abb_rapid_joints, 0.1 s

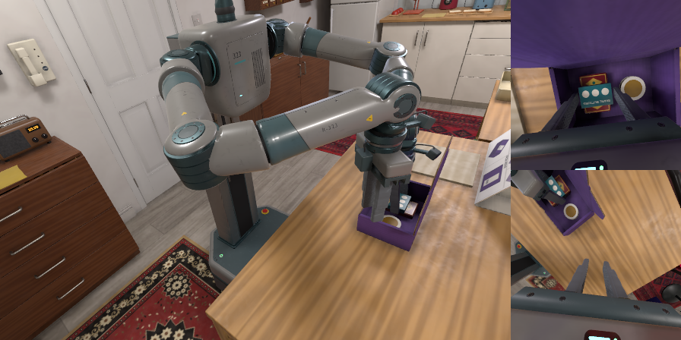R joints 82 40 -76 91 84 -99 5, 662 -239 1033, 0 0 -100, 71 -70 0, 35. L joints 79 15 -102 82 73 -72 71, 669 44 836, 14 0 -99, 0 -100 0, 86. Torso joints 765. Base. Camera 780 -709 1488, -57 58 -58, 77 62 -13
T_ROB_R: MoveAbsJ [82.0,39.7,-75.8,91.2,84.1,-98.5,4.9], vmax, fine, tool0;
T_ROB_R: g_MoveTo 35.0;
T_ROB_L: MoveAbsJ [78.7,15.3,-101.7,81.7,72.8,-71.8,71.2], vmax, fine, tool0;
T_ROB_L: g_MoveTo 85.6;
Set_torso [765.2];
Set_base [0.0,0.0,0.0];

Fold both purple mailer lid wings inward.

T_ROB_L: MoveAbsJ [80.4,15.9,-100.9,83.5,73.9,-73.5,71.6], vmax, fine, tool0;
Set_base [0.0,-0.1,0.0];
